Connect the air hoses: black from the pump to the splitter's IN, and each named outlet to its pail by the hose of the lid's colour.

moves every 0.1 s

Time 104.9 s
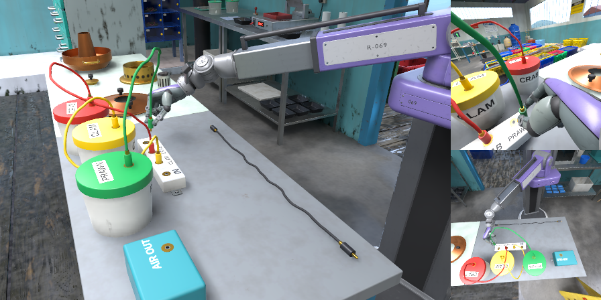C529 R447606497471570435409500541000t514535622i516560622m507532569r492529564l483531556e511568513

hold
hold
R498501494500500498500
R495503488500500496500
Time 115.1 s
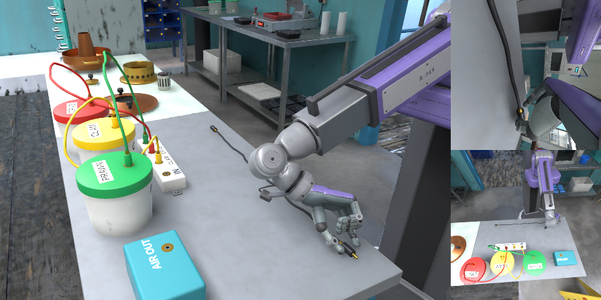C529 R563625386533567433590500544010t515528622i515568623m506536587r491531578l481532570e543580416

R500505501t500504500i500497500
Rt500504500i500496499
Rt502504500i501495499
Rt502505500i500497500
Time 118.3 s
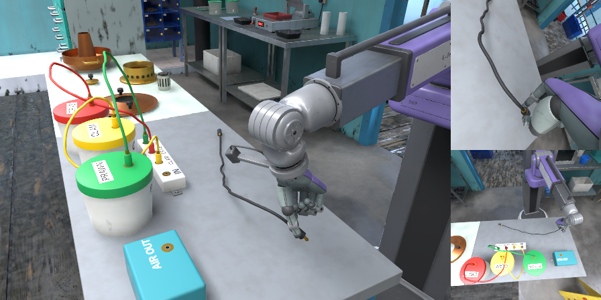C529 R532611381500594466551529581000t504540620i518559622m507533570r492529564l483531556e540552390

R474488494507489516500t513530484i504469486
R475489495507489516500
R475489495507489517500t516530484
R475490495507490517500
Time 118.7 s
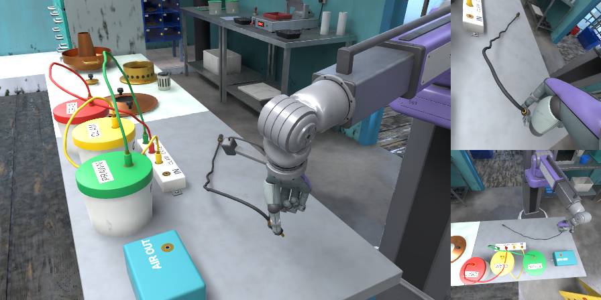C529 R521606379485595474532530590000t504540620i518559622m507533570r492529564l483531556e542548383

R474490494507489517500
R474490495507489517500
R474490496507489517500t517530483
R474491496507490517500
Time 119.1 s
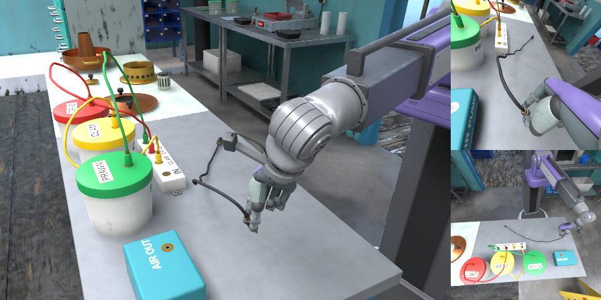C529 R511603376468592479512526596000t504540620i518559622m507533570r492529564l483531556e545547377

R474492495507490517500
R474492495507489517500
R474492496507489517500
R474493496507489517500t518530483
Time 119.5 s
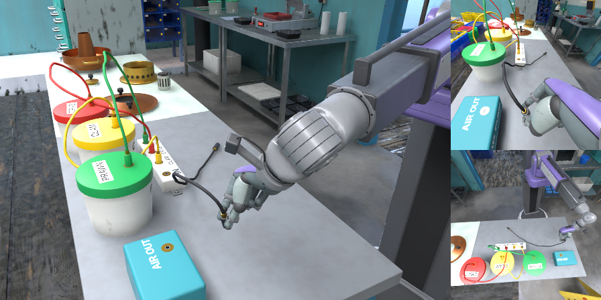C529 R499599374451585482493517598000t504540620i518559622m507533570r492529564l483531556e547550374

R474494496507489517500
R474495496507489517500
R474496496507490517500
R478498497506492514500
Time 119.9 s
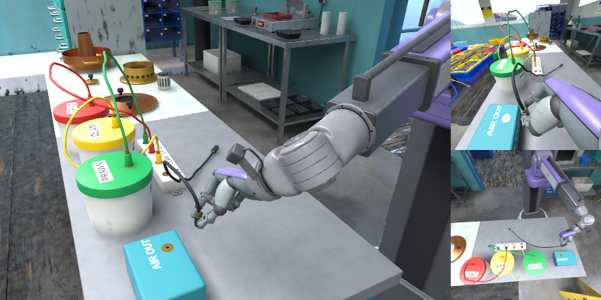C529 R490597372438576482479506598000t507539621i518560622m507533570r492529564l483531556e547556373

R484501498504494510500
R491502500502496506500
Rt514524488i502478492
Rt513516493i500487496m500499499
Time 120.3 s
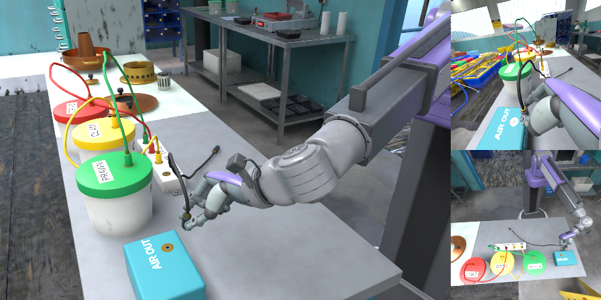C529 R485598371432571481472500596000t510539621i520560622m507533570r492529564l483531556e547560373

Rt512516494
Rt508516494
Rt503515494
hold
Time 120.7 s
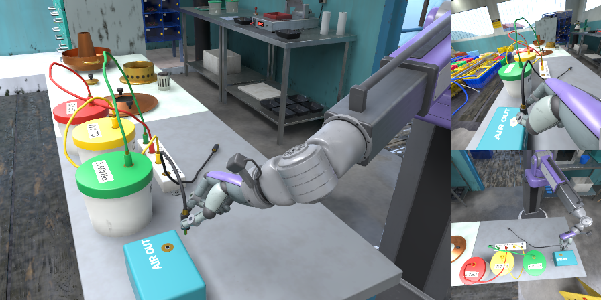C529 R485598371432571481472500596000t518537622i516563622m507532569r492529564l483531556e547560373

R500499502t499516493m500501500
hold
R500499502t498516494i503484496
hold
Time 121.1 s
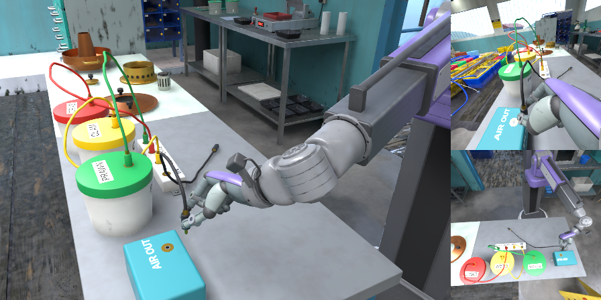C529 R485598372432571481473500596000t515537622i516562622m507533570r492529564l483531556e547560373

Rt498515493
hold
hold
Rt503518493i501487496
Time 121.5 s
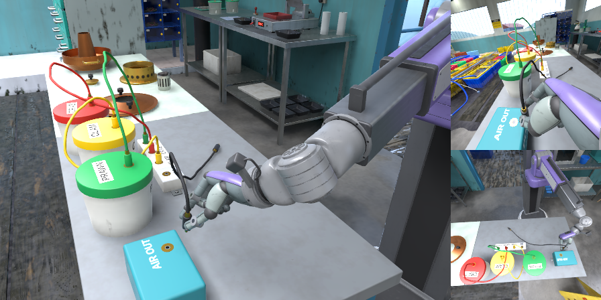C529 R485598372432571481473500596000t510537621i517560622m507533570r492529564l483531556e547560373

hold
hold
Rt504515494i502485496
hold
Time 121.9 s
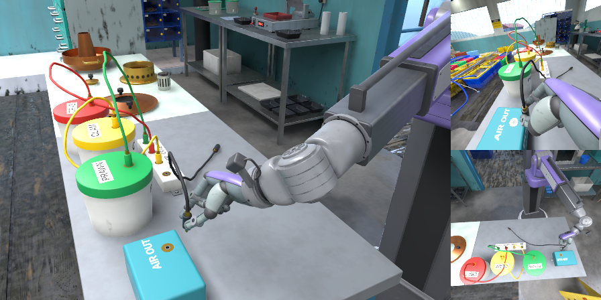C529 R485598372432571481473500596000t510538621i517562622m507533570r492529564l483531556e547560373

R499499501
R494501500498500498500
R487502497495500496500
R480504495493500495500
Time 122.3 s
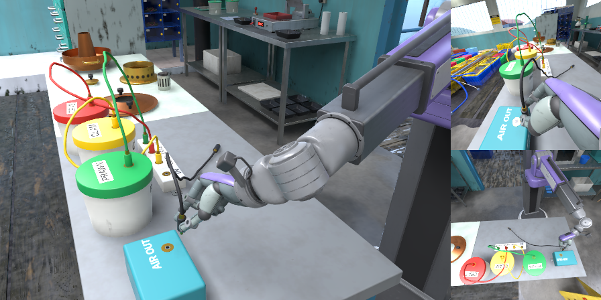C529 R483598371434572479473503596000t510538621i517562622m507533570r492529564l483531556e544559373

R478505494493500494500t504515494i502484495
R483508496494500495500t504519492i502480494
R490510498t505522490i503477492
R497510500t506523489i503475491
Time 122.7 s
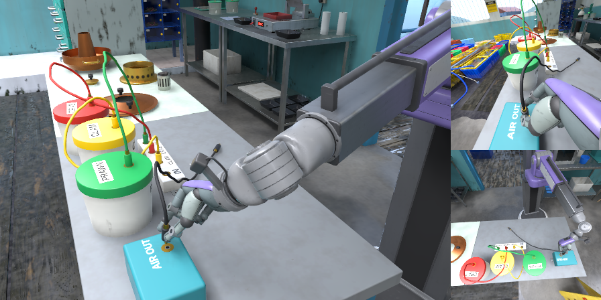C529 R476602369438574473473512596000t508540620i523559622m507533570r492529564l483531556e536559373

R499507501t505515494i499487496
R500505501t508512496i494491497
R501506501t512513495i499488496
R500508500t512517493i500484494
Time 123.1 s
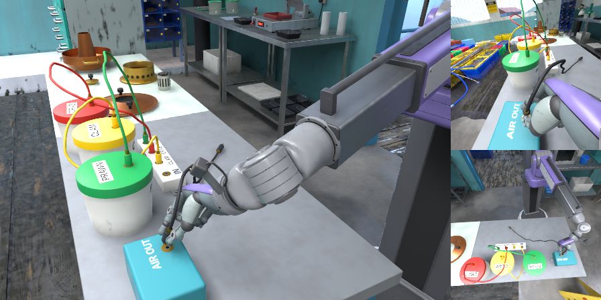C529 R476604369438574473473512596000t505539620i518558622m507533570r492529564l483531556e536561373

R500510500t513522490i501481493
R499510500t514527487i501481493
R499510500t515529486i504478490
Rt515532484i502476488
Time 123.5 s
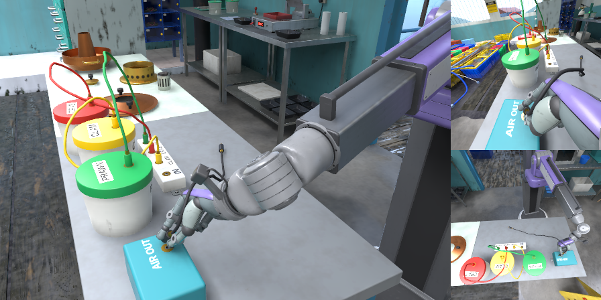C529 R476606368438573473473512596000t503544618i522553620m507533570r492529564l483531556e536563372

Rt514531485i498473485
R501504501499500499500i503473485
Rt517529487
Rt508520492i501496498
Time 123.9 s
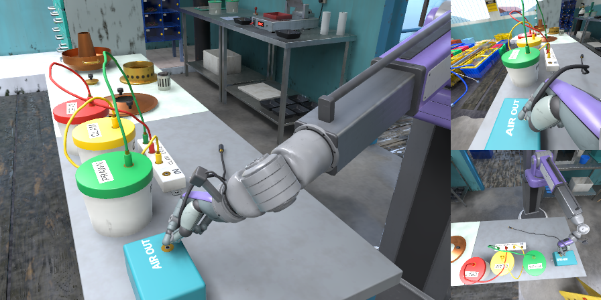C529 R476607368438574473473512595000t511552616i521534612m507533571r492529564l483531556e535564372

Rt507516494i500500501
Rt507518493
Ri500498498
hold
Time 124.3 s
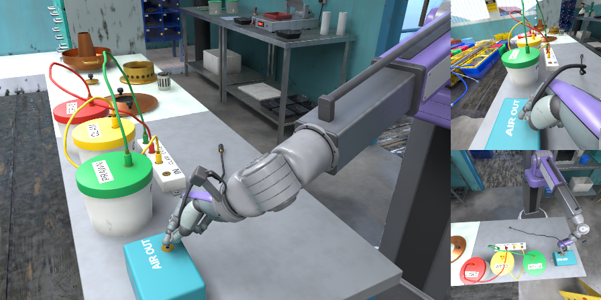C529 R476607368438574473473512595000t510551617i520535613m507534571r492529564l483531556e535564372

hold
Rt508522490i501495497
Rt509525487i502493495
Rt509527485i502490493
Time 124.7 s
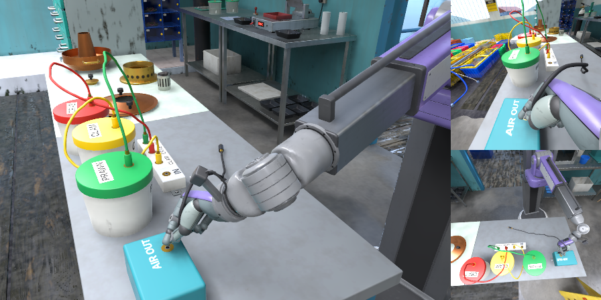C529 R476607368438574473473512596000t510552618i520535612m506534572r492529564l483531556e536564372

hold
Ri502490493
hold
hold
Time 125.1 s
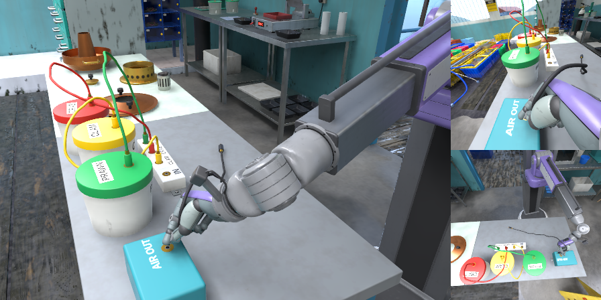C529 R476607368438574473473512596000t510552618i520535612m506534572r492529564l483531556e535564372

R500497501499501498500
R502493502498503496500
R509489503497505492500
R518487505495508488500t508519492i501498499
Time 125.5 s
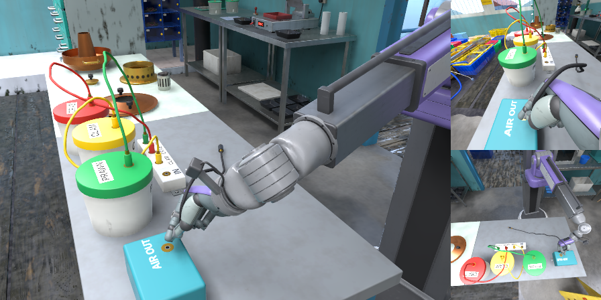C529 R477605369441576474477515596000t510552618i521535612m506534572r492529564l483531556e535560372

R526488506494510485500i501497498
R530493507493511483500t508522489i501494496
R531498507493511482500t509526486i502491494m501498498
R530501508493511482500t509527484i502489492
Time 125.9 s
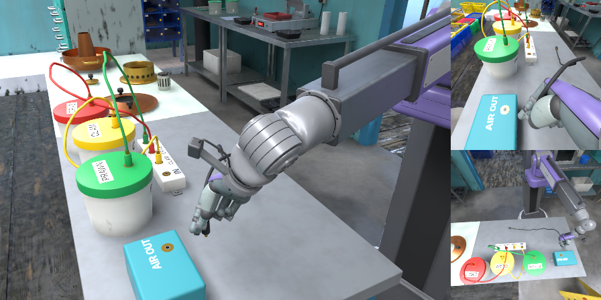C529 R490603371456586474497528596000t510552618i520535613m505534572r492529564l483531556e535551373

R530502508493511482500t510527484
R531503508493511482500
R531505508494511482500
R530506508494511482500
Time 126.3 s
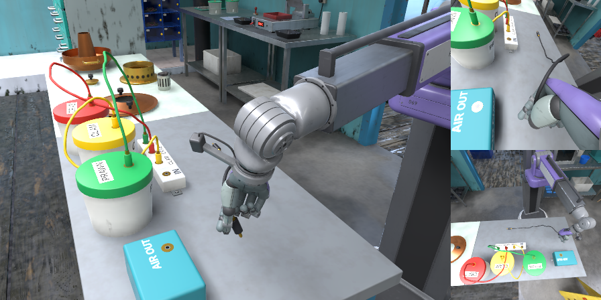C529 R502605373472592471519535592000t510552618i521534612m505534572r492529564l483531556e534547377

R530507508493511482500
R530507508493511482500
R530507508493511482500
R530508508493511482500
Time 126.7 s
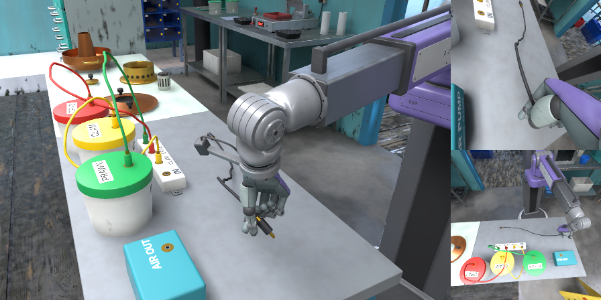C529 R513607375487593466537536585000t510553618i521535612m505534572r492529564l483531556e532548383

R530509509493511482500
R530510509494511482500
R530510509494511482500
R529511509493511483500
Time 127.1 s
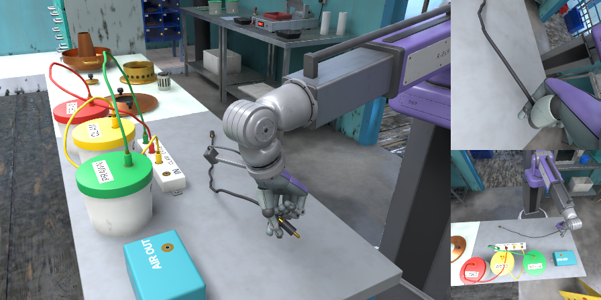C529 R526611378504591458559532574000t510553618i521535612m505534572r492529564l483531556e531552390

R530511508493511483500
R530512509493511482500
R529512508493511482500
R529513509493511482500
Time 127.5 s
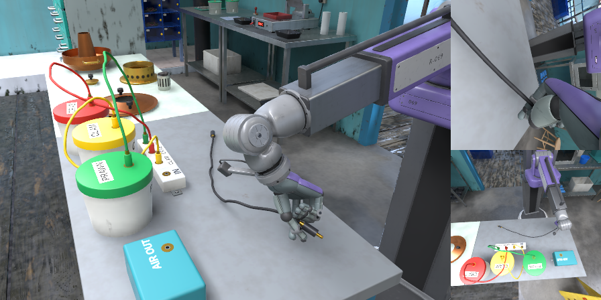C529 R538616381517584448575523562000t510553618i521534612m505534572r492529564l483531556e531560399

R529513509493512482500
R530514509493511482500
R528515508494511483500
R527516508494510483500
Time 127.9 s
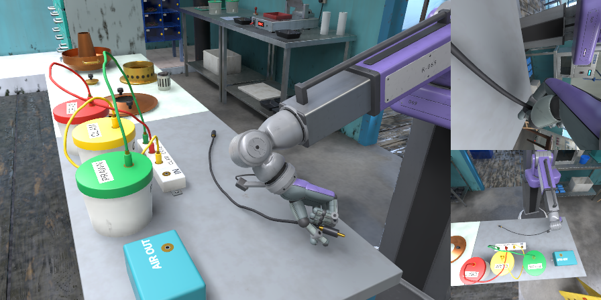C529 R549621383527574438587509548000t510553618i521534612m505534572r492529564l483531556e534571409

R520515506494509486500
R514512505496506490500
R507507503498503495500t508522489i501494496
Rt507515495i500501501
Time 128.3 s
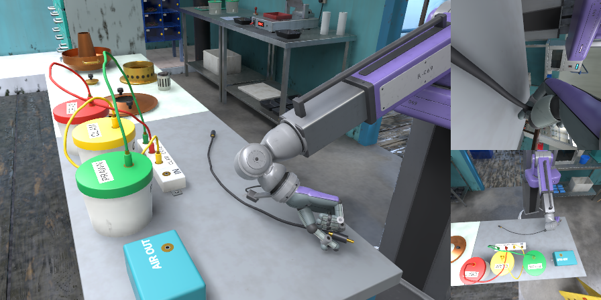C529 R554625384530567432591500541000t510553618i520535612m505534572r492529564l483531556e536580415

Rt507511497i499505503
Ri499503502
hold
hold
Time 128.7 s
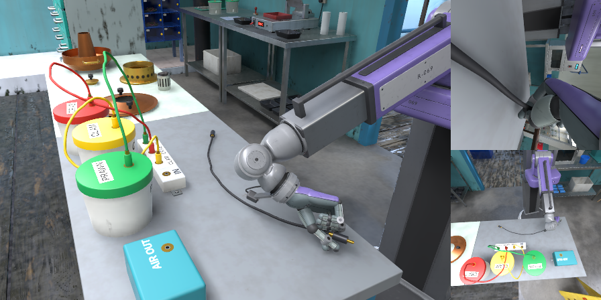C529 R554625384530567432591500541000t509552619i520537614m505534572r492529564l483531556e536580415

hold
R500500500
hold
hold
R500499500
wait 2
Rt507511496m502499499
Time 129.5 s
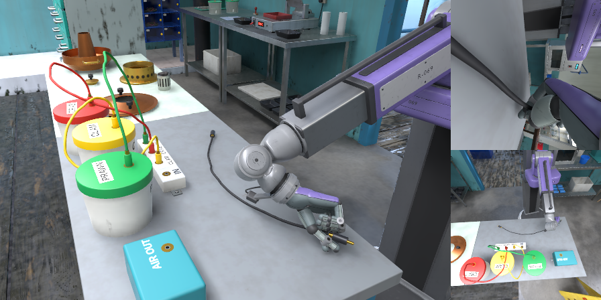C529 R554626384530567432591500541000t509552619i520537614m505534572r492529564l483531556e536580415

Rt507502499i499509504m502499501r499500503l501499504
Rt506486503i496522508m501499507l501499507
Rt505475504i495531509m501502513r499501509l499501509
Rt505476504i495531509l499502511
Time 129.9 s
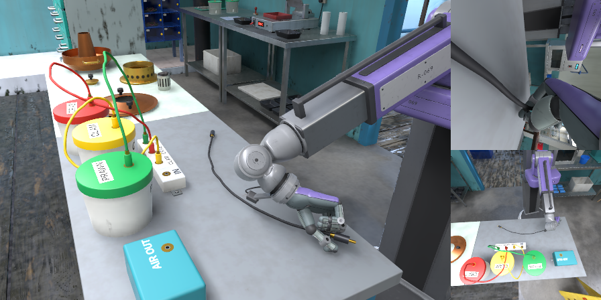C529 R554626384530567432591500541000t508546619i519543616m506534573r492529570l483531561e536580415

hold
Rm500501505r500501503
Rt501497500r500501503l500501503
hold
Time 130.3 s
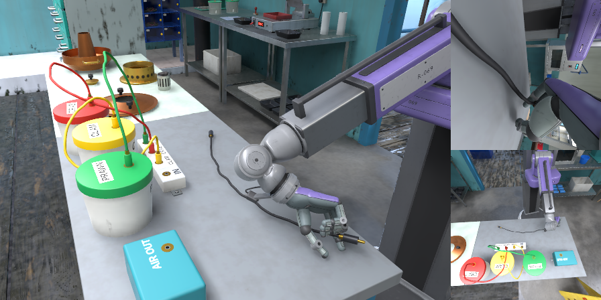C529 R554626384530567432591500541010t514527622i515569623m506536586r491531576l482532569e536580415

hold
hold
hold
hold
hold
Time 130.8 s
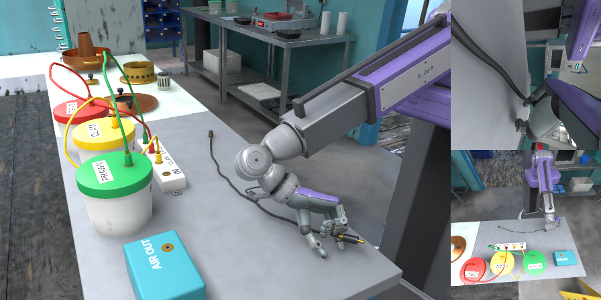C529 R554626384530567432591500541012t515526622i515569623m506536586r491531578l482533570e536580415

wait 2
R501498501
R501494501
R500489501
R500486501
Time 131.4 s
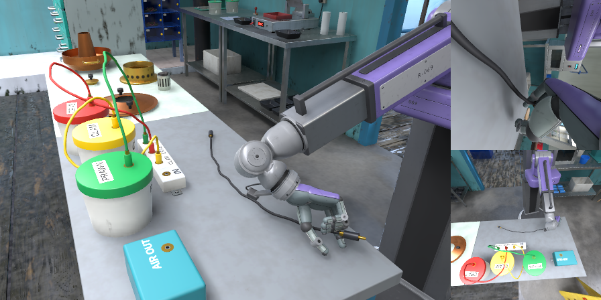C529 R554623384530567432591500541012t515526622i515569623m506536586r491531578l482533570e536578415

R500486501
R501490500
hold
hold
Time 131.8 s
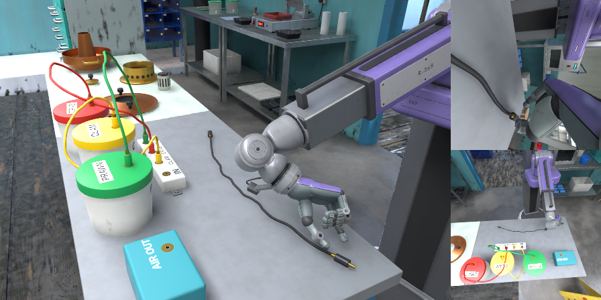C529 R555620384530567432591500541012t515526622i515569623m506536586r491531578l482533570e536575415

R500500501
hold
B496501500
B485502500
B475504500
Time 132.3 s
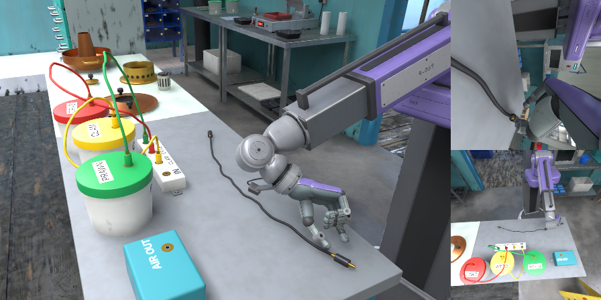C529 R556620385530567432591500541012t515526622i515569623m506536586r491531578l482533570e538575416

B473504500
B482502499
hold
hold
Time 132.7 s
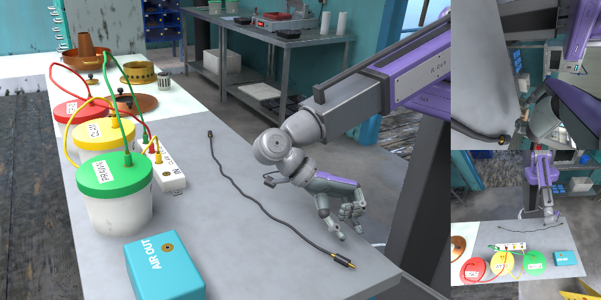C529 R564620389530567432591500541012t515526622i515569623m506536586r491531578l482533570e545575420

hold
hold
hold
R500498501499498502500
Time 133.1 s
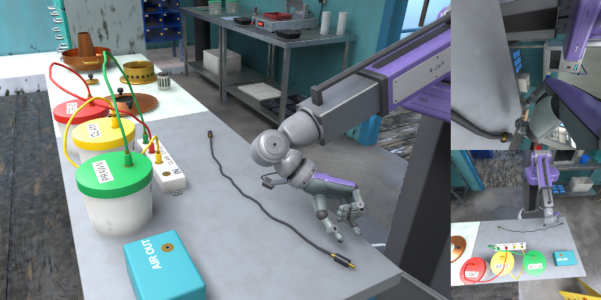C529 R563620389530567432591500541012t515526622i515569623m506536586r491531578l482533570e545575420

R500498500497496504500
R499496499495492507500
R498496498493489510500
R496495498491486513500
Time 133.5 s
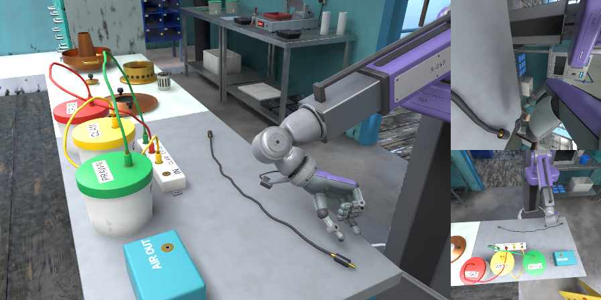C529 R563619389531566431587510549012t515526622i515569623m506536586r491531578l482533570e546573419

R496496497491486513500
R496496497491486513500
R496496496491486513500
R495496497491486514500
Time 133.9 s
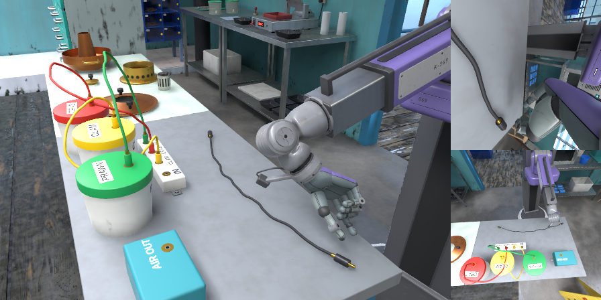C529 R561618387533563429573531561012t515526622i515569623m506536586r491531578l482533570e548568416

R495496496491486514500
R496497497491486513500
R496497496491486513500
R495497496491486513500
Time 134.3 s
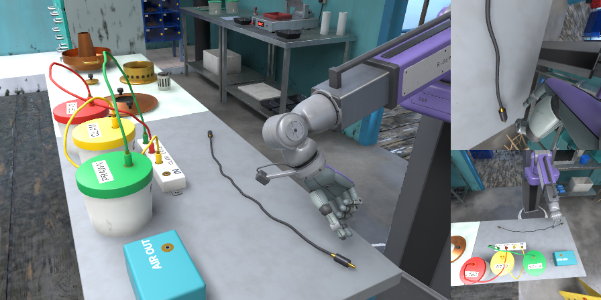C529 R559617385536560428553550569012t515526622i515569623m506536586r491531578l482533570e550564414

R495497496491486513500
R495497497491486513500
R496497497491486513500
R496497496491486514500
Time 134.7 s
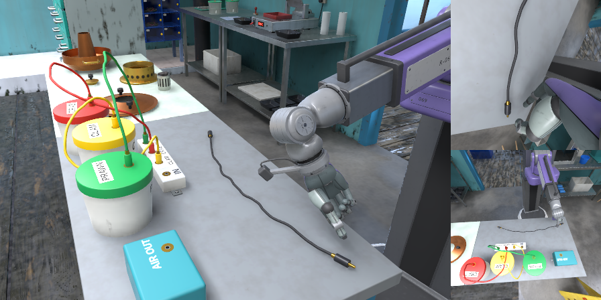C529 R557616384539558429529566569012t515526622i515569623m506536586r491531578l482533570e553561414

R496497496491486514500
R495497496491486514500
R495497496491486513500
R495497496491486513500
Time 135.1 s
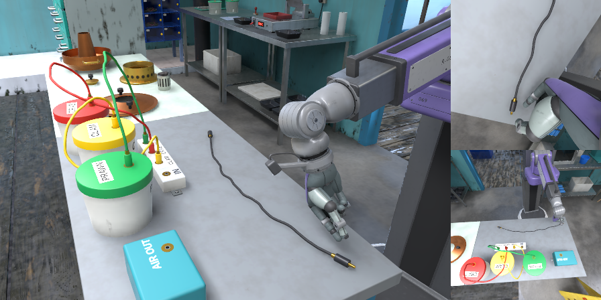C529 R555615382543557430503577564012t515526622i515569623m506536586r491531578l482533570e557559414

R495496496491486513500
R495496496491486513500
R495497496491486513500
R496498496491486513500
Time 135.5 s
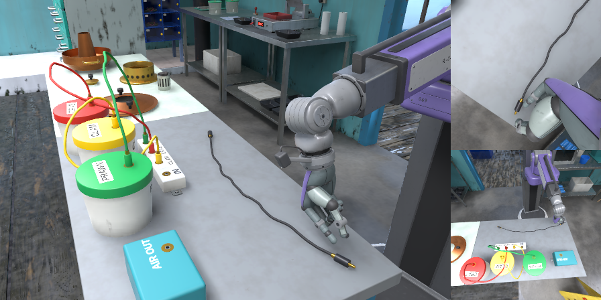C529 R554614380546556431478582553012t515526622i515569623m506536586r491531578l482533570e560557415

R496497496490487513500
R495497496490487513500
R495497496491486513500
R495497496491486514500
